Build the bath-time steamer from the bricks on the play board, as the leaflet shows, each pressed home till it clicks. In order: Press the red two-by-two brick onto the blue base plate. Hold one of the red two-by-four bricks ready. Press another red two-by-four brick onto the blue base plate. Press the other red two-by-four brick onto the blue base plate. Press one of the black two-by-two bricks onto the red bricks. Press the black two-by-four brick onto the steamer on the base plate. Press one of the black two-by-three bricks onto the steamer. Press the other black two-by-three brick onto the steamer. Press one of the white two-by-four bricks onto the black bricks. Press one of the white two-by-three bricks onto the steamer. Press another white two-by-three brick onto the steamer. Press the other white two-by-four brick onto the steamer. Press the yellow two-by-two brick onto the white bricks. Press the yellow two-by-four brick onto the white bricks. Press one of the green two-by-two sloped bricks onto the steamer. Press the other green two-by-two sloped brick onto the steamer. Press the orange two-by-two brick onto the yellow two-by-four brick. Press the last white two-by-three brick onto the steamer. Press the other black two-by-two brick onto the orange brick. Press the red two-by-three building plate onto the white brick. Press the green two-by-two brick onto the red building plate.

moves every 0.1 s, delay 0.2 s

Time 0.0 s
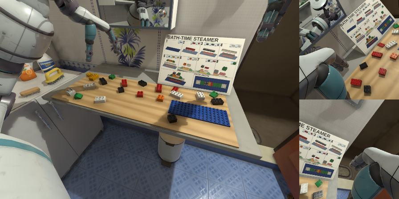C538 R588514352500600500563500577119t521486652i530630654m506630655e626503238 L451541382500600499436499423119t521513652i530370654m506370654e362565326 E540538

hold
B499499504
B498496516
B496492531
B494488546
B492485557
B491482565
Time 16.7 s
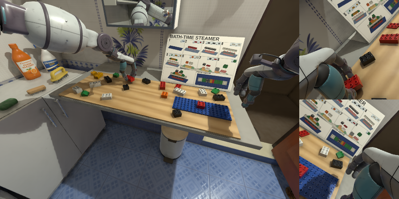C538 R596572345500600500531500595058t521519653i534597654m509597654e664537234 L468588419503600503441504420025t522465653i534419654m509419654e389490312 E511538

L500502501501489500500e520480499
L500505501500495501500
L499508501e501504503
L500508501e496508503
L500506500e494508502
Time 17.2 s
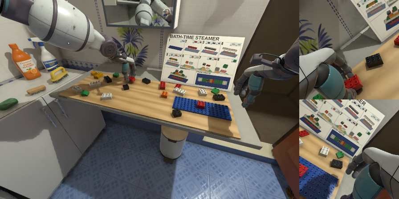C538 R596572345500600500531500595058t521519653i534597654m509597654e663537234 L468590420502600504457504410025t522465653i534419654m509419654e397482312 E511538

hold
hold
hold
hold
Lt503474492i498513497m499513495e497503500
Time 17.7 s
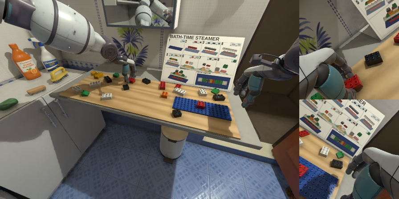C538 R596572345500600500531500595058t521519653i534597654m509597654e663537234 L468591420502600504457504410025t522465653i534419654m509419654e395484313 E511538

L500499500t501491498i499504499m500505499
Lt500501500i500499500m500499500e492507499
L500498500
L499499500i500499500e492508500
L500497500t500500499m500499500e491508500
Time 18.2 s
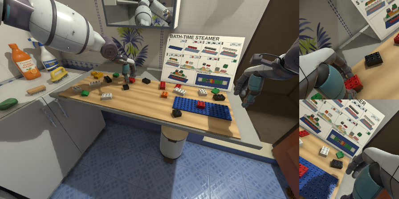C538 R596572345500600500531500595058t521519653i534597654m509597654e664537234 L468591419502600504457504410029t522467653i534417655m509417655e393486313 E511538

L500495500t500502500i500497500m500497500e491507499
L501490500t500507500i500493500m500493500e491505497
L500486500t500510500i500490500m500491500e489507497
L500483500t500510500i500490500m500491500e487508496
L499484500i500494500e491504496
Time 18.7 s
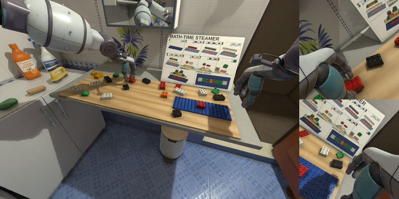C538 R596572345500600500531500595058t521519653i534597654m509597654e663537234 L468586420502600504456504410046t522475653i533408655m509409655e388490312 E511538

L499488500i500498500e495501497
L501493500e498499498
L501498500
hold
hold
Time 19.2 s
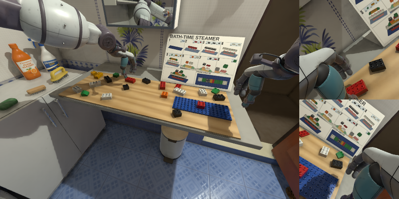C538 R596572345500600500531500595058t521519653i534597654m509597654e663537234 L468581419502600504457504410054t522479653i534404655m509405655e386491311 E511538

R495501504500496500500
R489501509500492500500
R478502518500485500500e495499516
R468503525500478501500e491499524
R463504530500474501500e490502527
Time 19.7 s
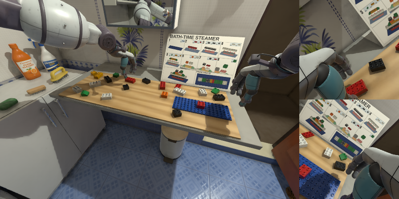C538 R589572351500600500515500599058t521519653i534597654m509597654e662536238 L468581419502600504457504410054t522479653i534404655m509405655e386491311 E511538

R461504531501473501500e487503531
R460504531501472502500 L500500500
R460503532501472502500
R459503532501472502500
R459504532501472501500
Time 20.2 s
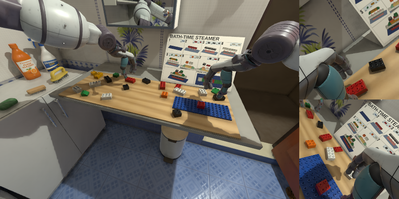C538 R568574367499600500464500593058t521519653i534597654m509597654e654538256 L468581419502600504457504410054t522479653i534404655m509405655e386491311 E511538

R459505532501472501500e472507541
R460504532501472502500e469507541
R460504532501472502500e464510543
R460504532502472501500e459512544
R459504532502472501500e454511543
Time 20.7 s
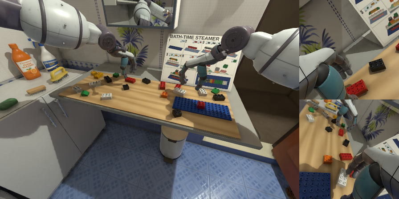C538 R548576383497600500425498567058t521519653i534597654m509597654e638543279 L468581419502600504457504410054t522479653i534404655m509405655e386491311 E511538

R460504531501473501500e449509542
R462504529501474501500e445505541
R465503527502476500500e445500537
R474502520502482500500
R484501512501489500500
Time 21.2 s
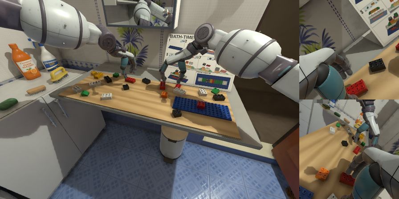C538 R527578399495600500403495522058t521519653i534597654m509597654e610546301 L468582419502600504457504410054t522479653i534404655m509405655e386491311 E511538

R494500505
hold
R501500500
hold
R499501501t500502500i500499500m500498500
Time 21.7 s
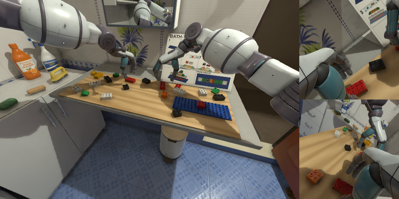C538 R523579402495600501401495513058t521519653i534597654m509597654e602546305 L468581419502600504456504410054t522479653i534404655m509405655e386491311 E511538

R496507502t500505500i500495500m500495500
R493513503
R492518503t500504500i500496500m500495500
R494519502t500503500i500496500m500495500
R496516500t500503500i500496500m500495500
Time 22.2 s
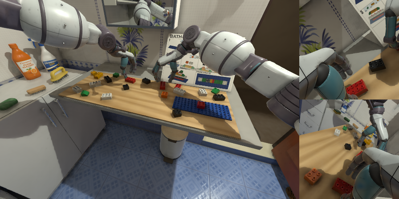C538 R521583403495600501401495513048t521524653i534592654m509592654e600549306 L468581419502600504457504410054t522479653i534404655m509405655e386491311 E511538

R499510500t500503500i500496500m500495500
R500505500t500503500i500496500m500495500
Rt500503500i500496500m500495500
Rt500504500i500496500m500495500
Rt500504500i500496500m500495500
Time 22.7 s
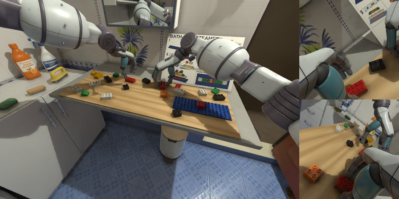C538 R520588403495600501401495513036t521528653i534586654m509584654e600552306 L468581419502600504457504410054t522479653i534404655m509405655e386491311 E511538

Rt500504500i500496500m500495500
Rt500499500i500496500m500499500
Ri500496500
R500499500i500496500
R500495500i500496500
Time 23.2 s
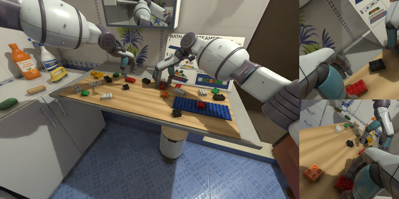C538 R520588403495600501401495513030t521529653i534580654m509580655e600552306 L468581419502600504457504410054t522479653i534404655m509405655e386491311 E511538

R500489500500501500500t501514498i499496499m499494498
R501486497500504500500t502528493i498490497m499487495e508490497
R504486493500508500500t504537487i498485494m499483492
R510487487500515500500t504535488i498484494
R515489481500521500500t503535488i498482494m499481493
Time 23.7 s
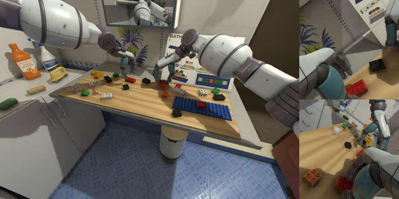C538 R520583402496600501402496519025t522533653i534578655m509579654e603549305 L468582420502600504457504410054t522479653i534404655m509405655e386491311 E511538

R517490477500525500500i497482494
R516492476500527500500e544487470
R516494476501528501500e540483471
R516496475501528501500
R517497475500528501500
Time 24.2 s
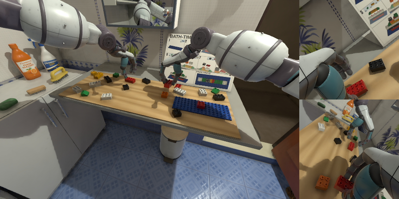C538 R529579391497600503421496561025t522532653i533578654m510578655e625543291 L468581419502600504456504410054t522479653i534404655m509405655e386491311 E511538

R517499476500527501500
R517500476500527500500
R516500476499528500500
R515500476499528500500e511490487
R516501476500528499500e508491490
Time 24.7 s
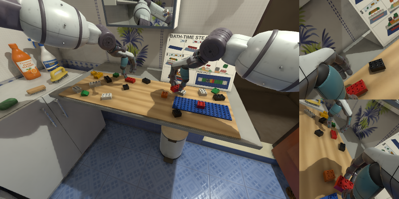C538 R538578377498600504462495592025t522532653i533578654m510578655e638538278 L468581419502600504456504410054t522479653i534404655m509405655e386491311 E511538

R516501476500528499500e507494492
R517502476499528499500e503495496
R516502478499527499500e502495498
R514501480499524499500e500495500
R510502485499518499500e497497503
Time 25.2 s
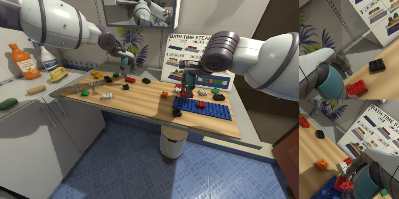C538 R548579363500600505517495598025t522532653i533578654m510578655e642535273 L468581419502600504456504410054t522479653i534404655m509405655e386491311 E511538

R506500491499511499500e497497503
R503501496499505499500
R501500499499502499500
hold
hold
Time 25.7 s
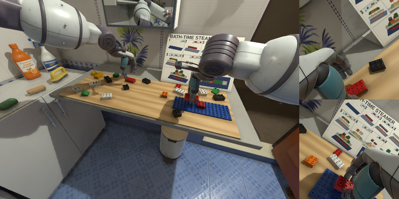C538 R550579360501600505531495595025t522532653i533578654m510578655e642534274 L468582420502600504457504410054t522479653i534404655m509405655e386491311 E511538

R499506500499500498500
R499511500500500497500
R500514500
R501513499
R502510499
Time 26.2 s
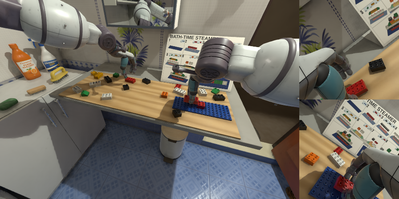C538 R550583360504600505531494595025t522532653i533578654m510578655e641536275 L468582420502600504457504410054t522479653i534404655m509405655e386491311 E511538

R501507500
R501505501
hold
R501501502
R501502502
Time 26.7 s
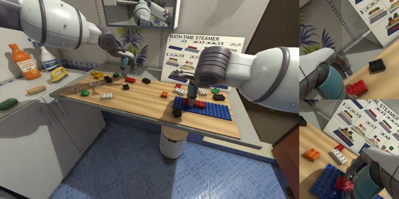C538 R551586360504600505531494595025t522532653i533578654m510578655e642538274 L468582420502600504457504410054t522479653i534404655m509405655e386491311 E511538

R500506501
R500510500e500501500
R500514499
R500518500
hold
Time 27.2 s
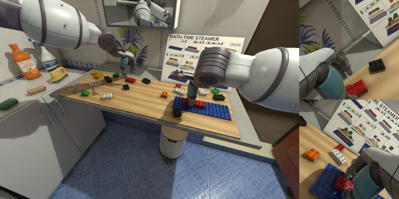C538 R551587360504600505531494595025t522532653i533578654m510578655e642538275 L468581420502600504457504410054t522479653i534404655m509405655e386491311 E511538

R500515500
hold
hold
R500509500499500500500t502519495i499491497m499491496 L497500495t500503500i500497500m500497500
R500503500t501500500i500499500m500499500 L491498486500499500500t500507500i500494500m500493500
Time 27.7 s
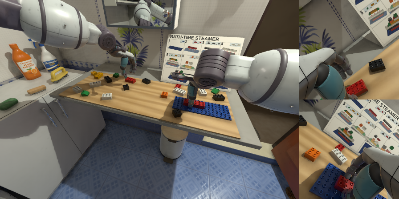C538 R550587360504600505531494595025t522532653i533578654m510578655e642538275 L468581419502600504456504410054t522479653i534404655m509405655e386491311 E511538

R500501500t500499500i500501500m500501500 L482496472500497500500t500510500i500491500m500491500
R500500499 L475493459499497500500t500511500i500490500m500490500
Rt500501500i500501500m500501500 L470492449499497500500t500511500i500489500m500489500
R499497500t500500499i500501500m500501500 L467492446498496500500t500508500i500492500
R499487500t500496500i500505500m500505500 L467493445498496501500
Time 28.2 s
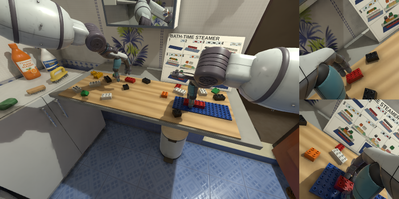C538 R550587360504600504531495595030t522530653i534580655m510580655e641538274 L458578402502600504460504408081t521493653i534391655m510391655e372487297 E511538

R499478501t500493500i500510500m500511499e497486502 L467493445498496501500
R494477504t500492500i500511500m499512499 L467493445497496501500
R485482510500501500500t500491500i500511500m499511500 L467493446497496501500
R471488520i500508500m499507500 L468494449497496501500
R459492529500502500500t500497500e463493537 L470495454498496501500
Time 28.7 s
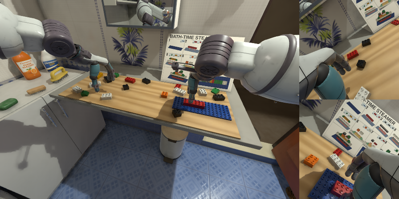C538 R547578362503600505532494595051t522521653i534592655m509593654e638533278 L441574373501600502468503405089t521497653i534387655m510387655e347495271 E511538

R451495533500502500500m500502500e453493542 L478496466
R448497535500503500500t500501500e449494541 L487497478498499501500
R448500536e447496538 L494499490
R448501536501502500500e445498535
R448502535501502500500e444499531
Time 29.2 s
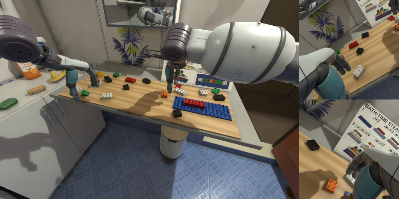C538 R522575379503600503535496593058t521519653i534597655m509597654e614530298 L431572356501600501471501404089t521497653i534387655m510387655e335513256 E511538

R447502535501503501500e442501528
R447503535e442501524
R447505535502502500500e439502521
R448503536502502500500e436502518 L500499500
R448503536502502501500e435501514
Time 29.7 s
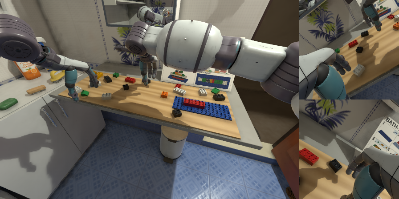C538 R491577400503600503540496592058t521519653i534597655m509597654e582530313 L431572356500600500471500404089t521497653i534387655m510387655e335512256 E511538

R450504534502502501500e435501510
R455503531502502500500
R467503523
R480502514502501500500
R492501507
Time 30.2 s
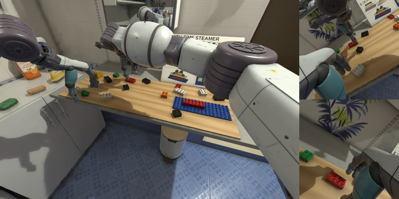C538 R469579414503600502543497590058t522519653i534597655m509597654e549531317 L431572356500600500471500404089t521497653i534387655m510387655e335512256 E511538

R499501503502500501500
hold
R500500500
hold
R500500500
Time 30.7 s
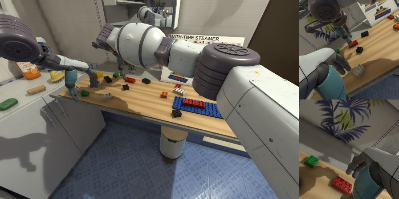C538 R466579416502600504543496590058t521519653i534597655m509597654e545532317 L431572356500600500471500404089t521497653i534387655m510387655e335512256 E511538

hold
L499500500
hold
hold
hold
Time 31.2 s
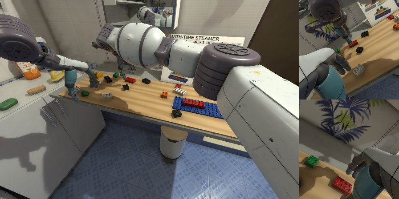C538 R467579416502600504543495590058t521519653i534597655m509597654e545532318 L431572356500600500471500404089t521497653i534387655m510387655e334513256 E511538

R502507505500501500500t500504500i500497500m500497500
R504513510t500505500i500495500m500495500
R504519510500501500500t500505500i500495500
R503519507500501500500t500504500i500495500m500495500
R502516504t500503500i500495500m500495500
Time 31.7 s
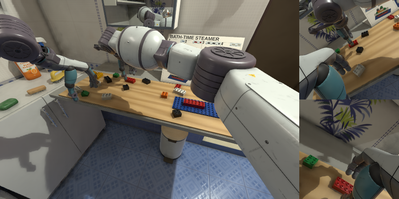C538 R468584419502600504544496589049t522523653i534593655m509593654e544535318 L431572356500600500471500404089t521497653i534387655m510387655e335513256 E511538

R501511502t500503500i500495500m500495500e498502501
Rt500503500i500495500m500495500
Rt500504500i500495500m500495500
Rt500504500i500495500m500495500
Rt499504500i500495500m500495500
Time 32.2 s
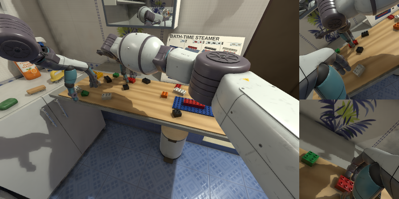C538 R468589420502600504545496589037t522528653i534585655m509585654e543536318 L431572356500600500471500404089t521497653i534387655m510387655e335513256 E511538

Rt499504500i500495500m500495500
R500501500t500504500i500495500m500495500
Rt501506499i500497499m500498499
R500500499t502519495i499491497m500492496
R500493499t503532490i498485495m499486494
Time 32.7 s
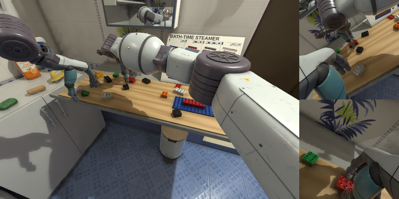C538 R468589420502600504545496589028t521531653i534580655m509580655e543537318 L431572356500600500471500404089t521497653i534387655m510387655e335513256 E511538

R501485499t503535487i497483494m499485493
R506479496t504535487i497482494m499483493
R514478491i497481494
R528480482500499500500t504534488
R541485474500498500500e560489496
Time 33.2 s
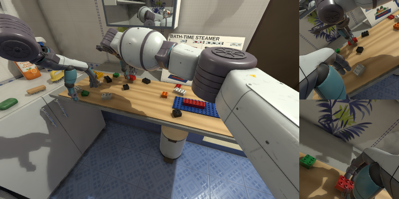C538 R471581418502600504545495589025t522534653i533579655m509580654e548533318 L431572356500600500471500404089t521497653i534387655m510387655e335513256 E511538

R550489469499498500500e567490492
R552490467499498500500e567494488
R552493466498498500500e566498484
R552496466498498500500e562501482
R553497466498498500500e559500479
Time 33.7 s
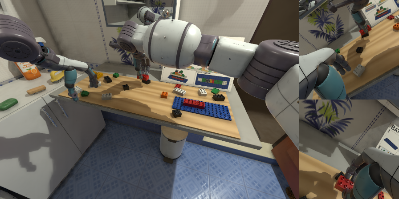C538 R496575402502600506541494591025t522534653i533579655m509580654e582530313 L430572356501600500471501404089t521497653i534387655m510387655e334513256 E511538

R553498466498498500500e558499475
R553498466498498500500e556501472
R552500466498498500500e554501469
R552502466499498500500e552502466
R553502466499498500500e552505462
